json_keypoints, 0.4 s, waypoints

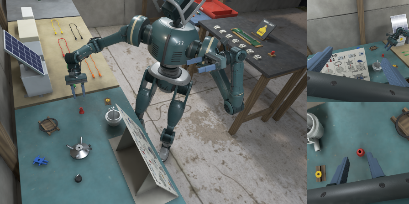R 465 -362 111, 35 35 -87, 71 -70 0, 40. L 351 198 466, 64 -74 -21, -76 -56 -33, 110. Base. Camera 1155 282 983, -69 -20 -70, -39 91 12
{"right": {"points": [422.9, -404.0, 215.7, 443.2, -340.6, 111.5, 485.8, -382.6, 111.4]}, "left": {"points": [274.6, 286.9, 490.6, 302.1, 161.6, 444.1, 400.6, 234.6, 487.3]}, "base": [0.0, 0.0, 0.000]}

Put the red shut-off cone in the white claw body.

{"right": {"points": [431.0, -401.3, 219.8, 451.7, -337.8, 115.7, 494.3, -379.8, 115.7]}, "left": {"points": [274.5, 287.1, 490.6, 301.9, 161.7, 444.1, 400.5, 234.7, 487.4]}, "base": [-0.1, 0.1, 0.000]}
